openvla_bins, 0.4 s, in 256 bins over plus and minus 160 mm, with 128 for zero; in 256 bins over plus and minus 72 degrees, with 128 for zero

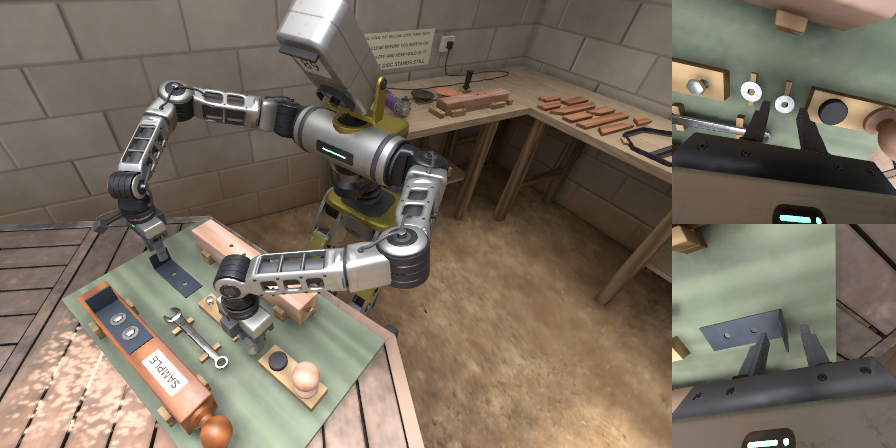R -471 72 894, -3 75 66, -78 -43 45, 44. L -181 247 725, -3 75 66, 78 43 -45, 38. Base. Camera 726, 3 -75 -66

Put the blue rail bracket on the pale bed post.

128 144 143 128 128 128 101 128 128 128 128 128 128 87 128 128 128
